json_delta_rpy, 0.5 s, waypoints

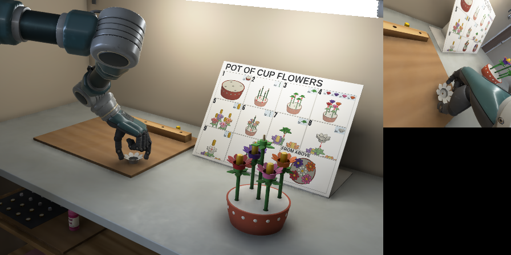R 379 -421 31, 1 -2 -100, 35 -94 2, 35, tips 15 12 124, 15 81 126, 6 44 74, -10 40 66, -22 39 59. Base. Camera -699 -898 543, 90 26 -34, 29 -96 3

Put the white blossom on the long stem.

{"arm": {"position": {"x": -0.2, "y": 0.7, "z": -0.6}, "grip": 0.29, "thumb": {"thumb_x": -0.1, "thumb_y": 4.8, "thumb_z": 0.1}, "index": {"index_x": 0.0, "index_y": -5.4, "index_z": 0.0}, "middle": {"middle_x": 0.0, "middle_y": 0.0, "middle_z": -2.1}, "ring": {"ring_x": 0.0, "ring_y": 0.0, "ring_z": -2.1}, "little": {"little_x": 1.0, "little_y": 1.0, "little_z": -1.0}}}
